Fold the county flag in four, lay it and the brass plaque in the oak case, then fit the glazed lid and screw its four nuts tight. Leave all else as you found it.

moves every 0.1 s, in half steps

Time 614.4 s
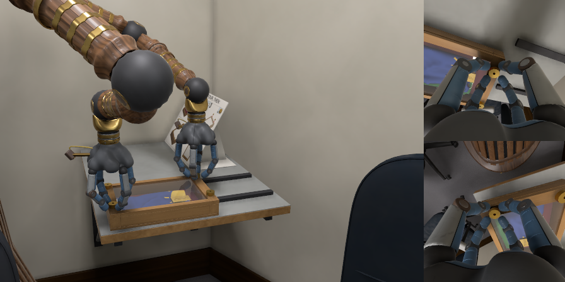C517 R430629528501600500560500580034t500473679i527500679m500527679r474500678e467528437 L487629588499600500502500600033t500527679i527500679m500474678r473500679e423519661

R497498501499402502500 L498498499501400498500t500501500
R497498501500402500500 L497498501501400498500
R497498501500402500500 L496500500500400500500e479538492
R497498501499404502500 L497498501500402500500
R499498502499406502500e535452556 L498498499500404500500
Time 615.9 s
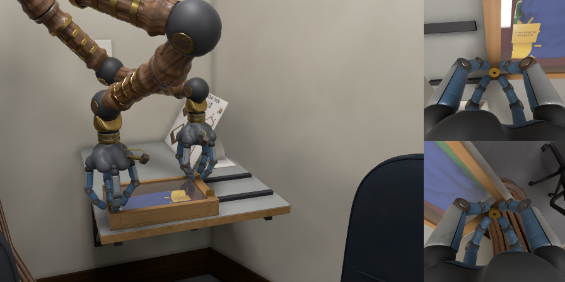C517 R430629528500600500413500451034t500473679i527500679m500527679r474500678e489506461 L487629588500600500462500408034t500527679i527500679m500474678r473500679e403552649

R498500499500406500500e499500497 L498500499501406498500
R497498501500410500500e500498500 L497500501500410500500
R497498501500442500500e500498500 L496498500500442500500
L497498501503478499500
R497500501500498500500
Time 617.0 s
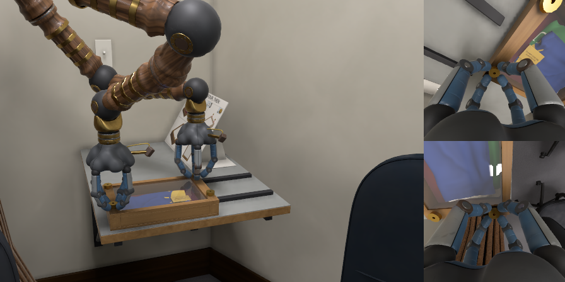C517 R430629528500600500449500414026t500477679i523500679m500523679r476500679e488506461 L487629587500600500513500401027t500524679i523500679m500477679r476500679e398559643

R497498501500504500500t500508496i486500493m500487493r513500494 L497498501500504500500t500495498i491500496m500508496r509500496
Rt500515491i479500486m499478486r522500487 Lt500490493i483500489m500516490r516500490
R497498501500510500500t500519489i474500484m499473484r527500483 L497498501500510500500t500483489i474500483m500525484r525500484
R497496501500544500500t500512493i482499490m499481490r519500489 L498496499500544500500m500525485e517480517
R497496501500580500500t500512493r519499489 L498496499500580500500t500483490i474500483m500526484r525500484
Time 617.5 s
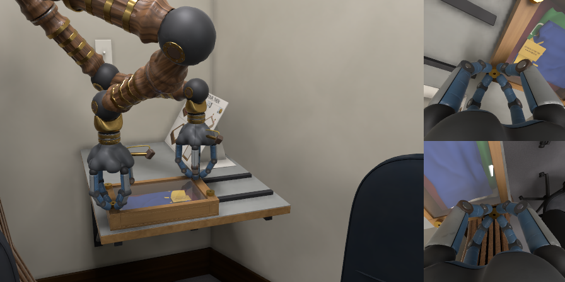C517 R430629528500600500436500423020t500480677i519500677m501520678r479501677e486509456 L487629587500600500497500400020t500520677i520499678m500480677r480500678e400557645

R497496501500600500500t500513493i481501489m498480488r520498488e428578409 L497496501500600500500i474501484e531456537
R497498501499606497500t500515491i478501486m498477486r523498486 L496494500500608500500
R497498501499606497500t500517490i475501484m498474484r526498484e407584422 L497494501500608500500e533452532
R497496501501604498500r525497484 L497496501497606501500
R497496501501602498500i475501485e398578442 L497496501497604501500e533452525
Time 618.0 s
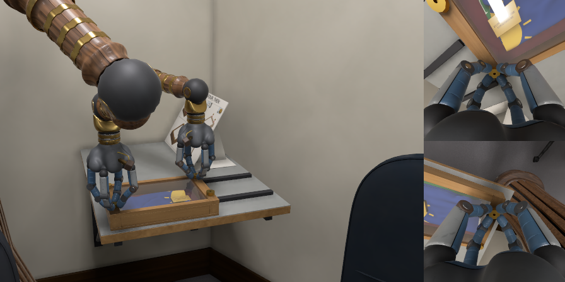C517 R430629528500600500402500520020t500480677i520499677m502520678r480501677e462531433 L487629587500600500410500457020t500520677i520499677m499480677r480500678e407545654

R497496503500602500500m497475484 L497494501499604502500
R497496503500602500500e391574467 L497494501500604500500i475503484m502525484r525499484e532452516
R497496501498602499500 L498496499500602500500
R497496501499600497500e389566488 L497494501499602502500e530456511
R495496502499598497500 L497494501499600502500
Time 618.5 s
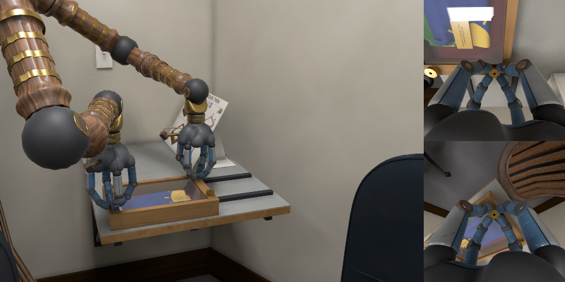C517 R430629528500600500453500588020t500480677i520499678m501519677r480501677e432551424 L487629587500600500410500543020t500520677i520500677m500480677r480500678e415533659

R497496503500598500500e395556505 L497496501498600499500e527456508
R497496501500598500500 L497496501500600500500
R497496501498596499500i475502485m496475485r525497485e403544519 L497494501500598500500
R497496501498594499500 L497494501499596502500
R497496501499594497500e451524518 L497496501500596500500e524464498
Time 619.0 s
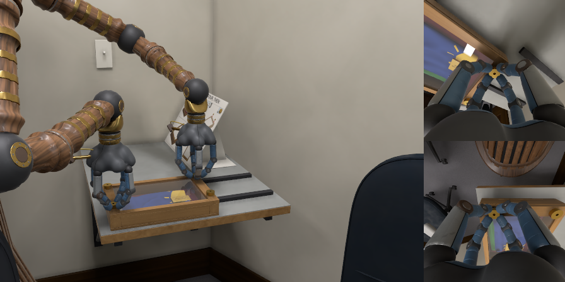C517 R430629528499600500543500590020t500480677i519499678m501519677r480500677e405563427 L487629587500600500481500598020t500520677i520500677m500481677r480500678e422522660

R496496500499594497500e486510508 L497496501500594500500
R497496501500594500500e500504504 L498494499500594500500
R497496501500594500500i476502485r526497483e501502503 L500494500500596500500
R497496501500592500500e501502503 L499494502500596500500
R496496500500592500500e501500503 L497494501500594500500m503525485r525498484
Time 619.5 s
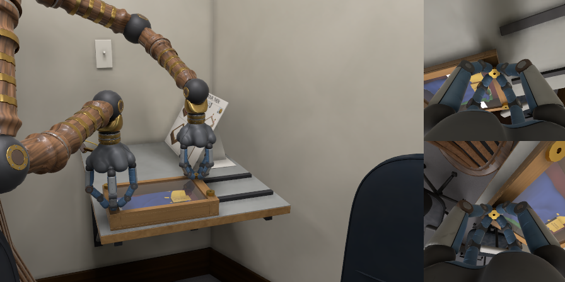C517 R430629528500600500599500515020t500480677i519500677m500520678r479500677e403564428 L487629587500600500573500569020t500520677i520500677m500481677r480500678e428513660

R496496500500594500500e502500501 L497496501500594500500
R497496501500594500500e502500501 L497494501500594500500
R498496499500594500500e502502501 L497494501500594500500
R498496499500594500500e502502501 L497496501500596500500
R497496501500594500500e504500501 L497496501500596500500e516472491
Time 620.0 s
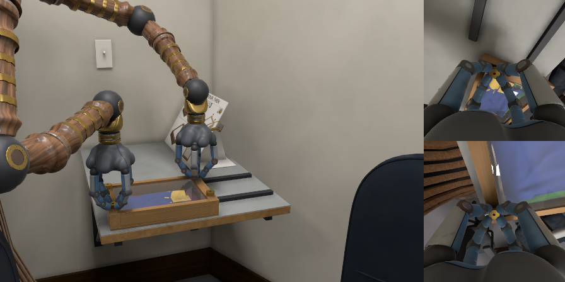C517 R430629528499600500573500432020t500480677i519500677m500520678r479500677e403564428 L487630587500600500599500485020t500520677i520500678m501481677r480499677e432505658

R497496501500594500500e504500501 L497494501500594500500e519466488
R496496500500572500500e502500501 L497496501500572500500
R498496499500534500500 L497494501500534500500
hold
R497496501i477501486 L497496501500500500500
hold
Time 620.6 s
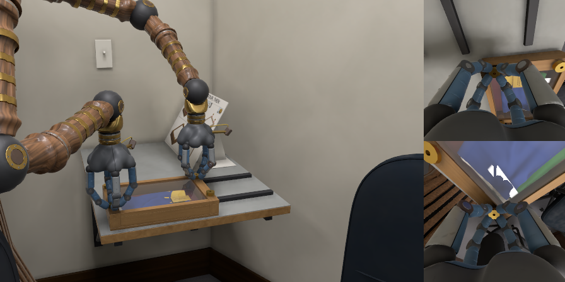C517 R430629528499600500539501408020t500480677i519500677m500520678r479500677e403564427 L487630587500600500584500446020t500520677i520500678m501481677r480499677e435501656

hold
hold
L497494501
hold
R497494501 Lm501525484r524500485
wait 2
Rt500509495i488500493m499487493r514499492e515498501 Lt500491495i487501493m501513493r513500493
R497496501500498500500t500500499i499500500m500499500r501500500e525494497 L497494501500498500500t500499500i499500500m500501500r501500500
R497496501500496500500t500499500i501500500m500501500r499500500e527492497 L497494501500496500500t500501500i501500500m500499500r499500500
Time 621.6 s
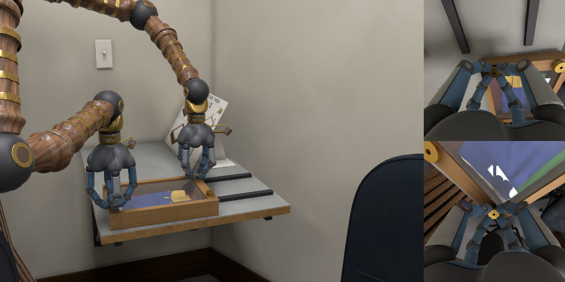C517 R430629528499600500540500408023t500478678i520500678m500521678r478500678e405563427 L487629587500600500585501447022t500521678i521500679m501479678r479500678e435501656

R497496501501490498500t500499500i501500500m500502500r499500500e531490497 L497494501500490500500t500501500i501500500m500499500r499500500
R497498501500458500500t500499499i502500499m500502499r499500499 L497496501500458500500t500502499i501500499m500499499r499500499e481536512
R497498501500424500500t500498499i502500499m500502499r498500499 L497498501500424500500t500502499i502500499m500498499r498500499
R497498501500410500500t500498499i502500499 L497500501500408500500i502500499r498500499
R498498499500406500500t500499500 L497500501501404498500
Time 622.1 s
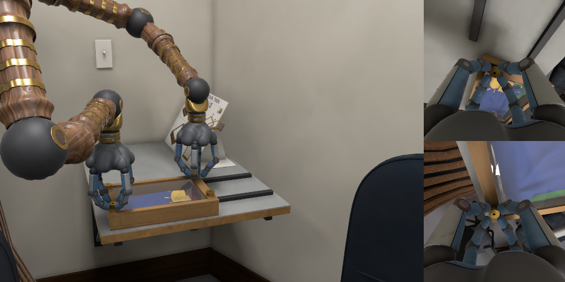C517 R430629528500600500584500445028t500476677i523500677m500523677r476500677e422556424 L487629587499600500600501502028t500524677i524500677m501477677r476499677e431508658

R498498499500406500500t500499501i503500501m500503501r499500501 L498500499501404498500t500501501i502500501m500497501r497500501e483530504
R497498501502406501500t500498501i503500501r498500501 L496498499500404500500t500502501i502500501m499497501
R497498501502406501500t500498501m500503501 L496498500500404500500t500502501i502500501m499497501r497500501e484528503
R498498499500410500500t500498501i502500501e586448522 L497498501500408500500t500502501i502500501
R497498501499414502500 L497498501501414498500
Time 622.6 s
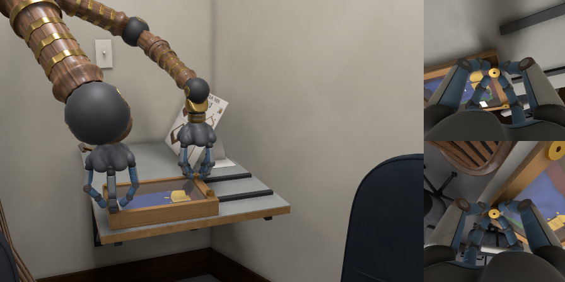C517 R430629528500600500595500530034t500473678i526500678m500526678r474500678e449541428 L487629587499600500560500580033t500526679i526500679m500474678r473499678e426516660

R497500501499414502500 L497498501501414498500
R498498499500408500500 L497500501500408500500e484532496
R498498499500404500500 L498500499500402500500
R497498501499402502500 L497498501500400500500
R497498501499402502500 L496498500500400500500e479536494
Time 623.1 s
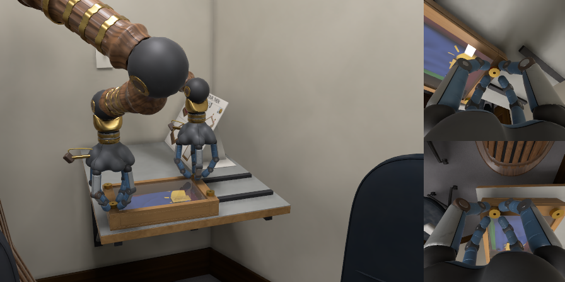C517 R430629528500600500535500594034t500473679i527500679m500527679r473500678e474523442 L487629587499600500474500597034t500527679i527500679m500473678r473499678e420525660

R497498501500402500500r499500500 L497498501500400500500
R497498501500402500500 L497498501501400498500
R498498499499402502500e552432582 L496500500501400498500e479540488
R499498502499404502500e529458547 L497500501500402500500
R498498499499406502500e508486514 L498498499500404500500
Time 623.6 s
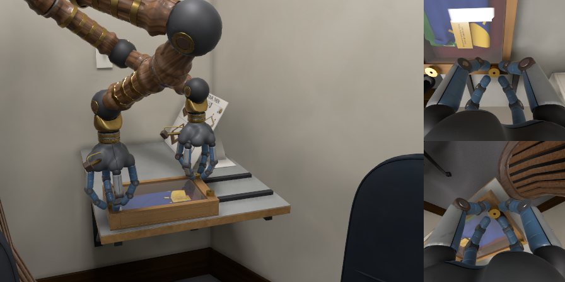C517 R430629528500600500446500584034t500473679i527500679m500527679r473500678e489506462 L487629587500600499406500535034t500527679i527500679m500473678r473499679e413536658

R498498499500406500500e501496498 L496498499500404500500
R498498499500406500500e500498500 L496498499503406499500
R498500499500406500500e499500497 L497500501503406499500
R497500501500406500500e500500500 L498500499500404500500
R497498501500406500500e499500497 L499500502500404500500
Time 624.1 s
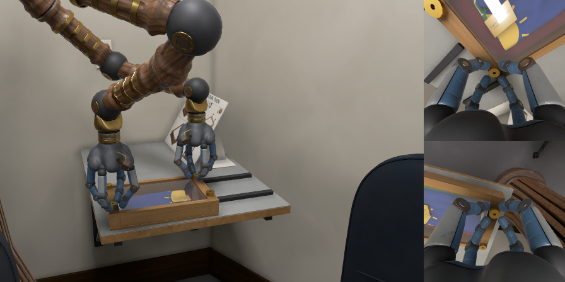C517 R430629528500600500400500509034t500473679i527500679m500527679r473500678e489505462 L487629587499600499415499447034t500527679i527500679m500473678r473499679e406547653

R497498501500406500500e499500497 L497500501501404498500
R498500499500406500500e499500497 L496498499501404498500
R498500499501404498500e501498496 L496498499501404498500
R498498499501404498500e501498498 L497498501502406501500
R497498501500406500500e501498498 L497500501502406501500
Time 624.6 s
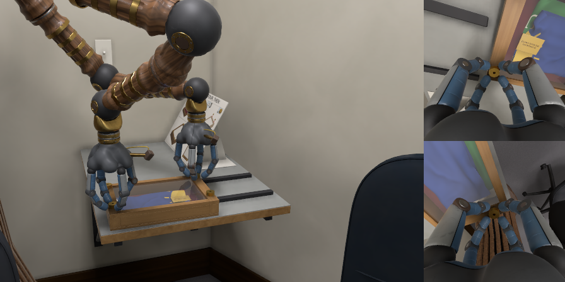C517 R430629528500600500431500427034t500473679i527500679m500527679r473500678e489506461 L487629587499600500490500401034t500527679i527500679m500473678r473499679e399557644

R497498501500406500500e501498498 L498500499503404499500
R497500501500410500500e499500502 L497500501501408498500
R497498501500442500500e500498500 L497498501501442498500
R497498501500478500500 L497498501501480498500
hold
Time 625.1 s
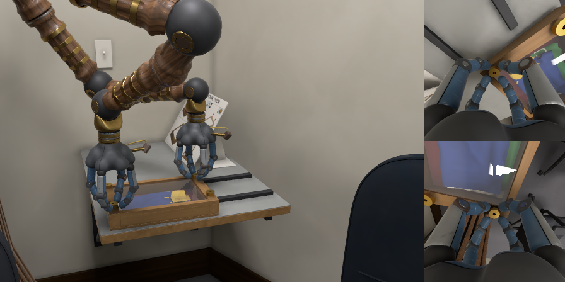C517 R430629528500600500479500402034t500473679i527500679m500527679r473500678e489505461 L487629587500600500543500410034t500527679i527500679m500473678r473499679e395563637

hold
hold
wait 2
R498502499 L497500501
hold
R497500501e498504495
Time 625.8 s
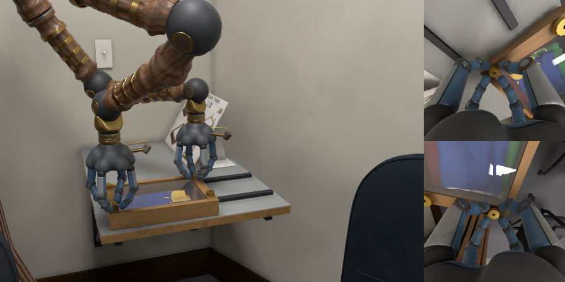C517 R430629528500600500478500402034t500473679i527500679m500527679r473500678e489505461 L487629587500600500542500409034t500527679i527500679m500473678r473499679e395563637

Re498504495
hold
Rt500505500i495500500m500496500r504500500 Lt500495500i495500500m500504500r504501500
R496498500500502500500t500510500i490500500m500490500r510500500 Lt500489500i489500500m500510500r510501500
R496498500500504500500t500511500i489500500m500489500r511500500 L497498501500502500500t500497499i496500498m500503499r503500499
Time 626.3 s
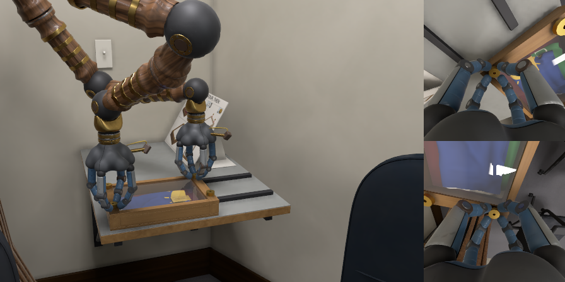C517 R430629528500600500477500403027t500477679i523500679m500524679r476500679e488506460 L487629587500600500542500409026t500522679i523500679m500476679r476500679e395563637

Rt500504498i492500497m500493497r507500497 L497498501500504500500t500492495i487500493m500512494r513500494
R498498499500504500500t500510493i484500490m500485490r514500491 L497498501500504500500t500485489i478500485m500521486r521500486
Rt500517488i475500482m500475482r524500483 L497498501500504500500t500479487i471500481m500528482r528500482
R496498500500522500500t500519487i473500481m500474482r526500482 L497496501500522500500t500482490i474500484m500524485r524500485
R496496500500562500500t500519488m500474483r527500483 L497494501500562500500t500488494i481500490m500517491r517500491
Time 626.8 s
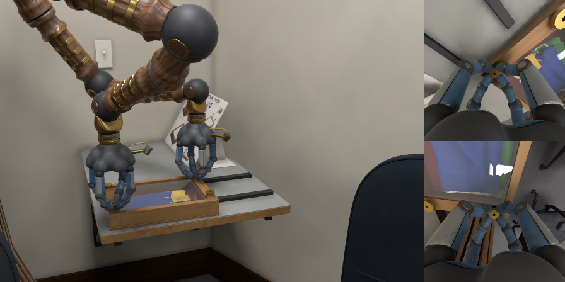C517 R430629528499600500469500405020t500480678i519500678m500519677r480500677e487508457 L487629587500600500534500406020t500520677i519500677m499480677r480500677e396563638

R496496500500594500500i473500482m500474483r526500483e435572411 L497496501500594500500t500487493i480500489m501519489r519500489e524466537
R496496500499606497500 L497496501500606500500t500484491i477501486m501522487r522500487
R497496501499608497500e408586416 L497496501500610500500t500481488i473501482m501526483r527500483e531456542
R497496501500608500500r526499483 L497496501500610500500
R497496501500606500500e394582434 L497496503499608502500i473501483r526499483e533454536
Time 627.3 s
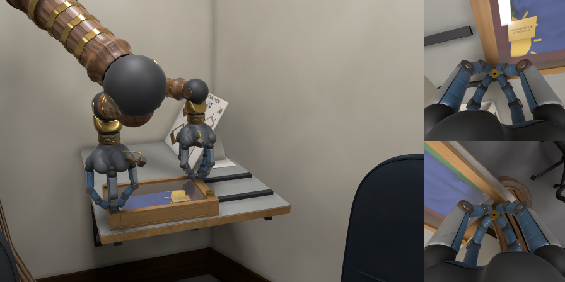C517 R430629528499600500402499481020t500480677i519500678m500519677r480500677e464530434 L487629587501600501433501426020t500520677i519500677m499480677r480501677e402553648

R497496501499604497500 L497496501497606501500t500482489
R497496501499604497500e390576463 L499496502497604501500e534452530
R497496501500604500500 L499496502500604500500
R497496501500602500500e387568483 L497496501500604500500e533452521
R496496500498602499500 L497494501499604502500
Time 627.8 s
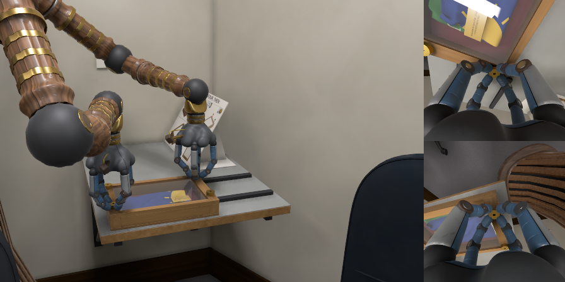C517 R430629528499600500430499572020t500480677i519500678m500519677r480500677e434550424 L487629587500600500401500516020t500520677i519500677m499480677r480500677e410541656

R495496502498602499500e389560505 L497496501499604502500e533452515
R497496501498600499500 L499496502500602500500
R497496501498598499500e401548518 L499494502500600500500
R497496501498598499500 L499496502500598500500i473502483m502526483
R496496500498596499500e444524517 L499496502500598500500e528458506
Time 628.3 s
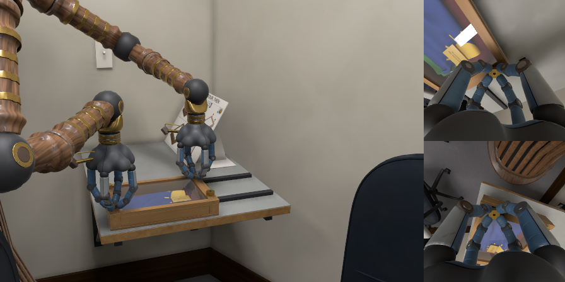C517 R430630528499600500518500598020t500480677i519500678m500519677r480500677e406563427 L487630587500600500457500590020t500520677i519500677m500480677r480500677e418530659

R496496500498592499500e482508508 L498494499500596500500
R497496501498592499500e499504504 L500496500500594500500
R498496499500590500500e504502501 L499496502500590500500
R498496499500584500500e511498498 L497494501500584500500
R498496499500576500500e520492497 L497494501500578500500
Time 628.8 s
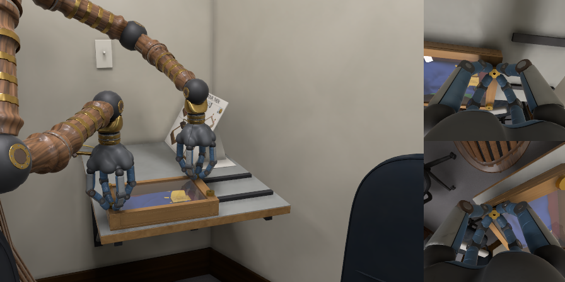C517 R430630528499600500585501552020t500480677i519499678m501519677r480500677e404564427 L487630587500600500539500592020t500520677i519500677m500480677r480500677e424519660

R498496499500566500500i473501482m498474483r526497483e530488494 L499496502500568500500
R497496501500560500500e539486493 L499496502500560500500
R496496500500558500500e543486495 L497494501500558500500
R498496499500556500500e541484494 L497496501500558500500
R498496499500556500500e540482496 L497496501500556500500i474504483m504526483
